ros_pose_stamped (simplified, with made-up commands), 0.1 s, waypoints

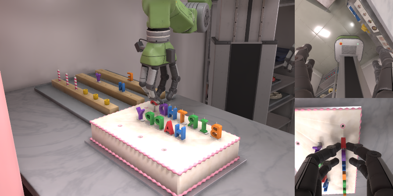R 533 -382 121, -2 1 -100, -70 72 2, 5, tips 18 -11 147, 18 10 147, -18 19 147, -18 -19 147. L 378 87 159, 0 0 -100, 0 -100 0, 126, tips 18 74 147, 18 -74 147, -18 -74 147, -18 74 147. Base. Camera 1308 -376 414, -93 -5 -36, -4 100 -1
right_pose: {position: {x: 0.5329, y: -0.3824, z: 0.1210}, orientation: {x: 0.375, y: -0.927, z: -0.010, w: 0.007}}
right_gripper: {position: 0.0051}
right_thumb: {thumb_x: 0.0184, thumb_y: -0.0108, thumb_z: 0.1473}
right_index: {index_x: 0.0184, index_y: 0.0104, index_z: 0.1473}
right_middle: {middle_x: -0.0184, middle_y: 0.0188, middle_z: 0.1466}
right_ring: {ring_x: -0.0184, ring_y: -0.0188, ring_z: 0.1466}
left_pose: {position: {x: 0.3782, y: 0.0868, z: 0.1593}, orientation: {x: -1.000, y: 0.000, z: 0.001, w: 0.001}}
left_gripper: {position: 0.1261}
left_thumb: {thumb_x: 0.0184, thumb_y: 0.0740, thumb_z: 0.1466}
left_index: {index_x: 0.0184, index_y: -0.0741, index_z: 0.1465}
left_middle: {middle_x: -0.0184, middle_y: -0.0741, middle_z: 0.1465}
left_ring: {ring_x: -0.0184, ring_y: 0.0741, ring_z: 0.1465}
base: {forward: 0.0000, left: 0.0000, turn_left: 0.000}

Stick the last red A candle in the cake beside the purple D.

right_pose: {position: {x: 0.5333, y: -0.3826, z: 0.1132}, orientation: {x: 0.375, y: -0.927, z: -0.006, w: 0.005}}
right_gripper: {position: 0.0000}
right_thumb: {thumb_x: 0.0184, thumb_y: -0.0022, thumb_z: 0.1440}
right_index: {index_x: 0.0184, index_y: -0.0013, index_z: 0.1428}
right_middle: {middle_x: -0.0184, middle_y: 0.0189, middle_z: 0.1468}
right_ring: {ring_x: -0.0184, ring_y: -0.0189, ring_z: 0.1468}
left_pose: {position: {x: 0.3783, y: 0.0868, z: 0.1593}, orientation: {x: -1.000, y: 0.000, z: 0.000, w: 0.000}}
base: {forward: 0.0001, left: 0.0001, turn_left: 0.001}
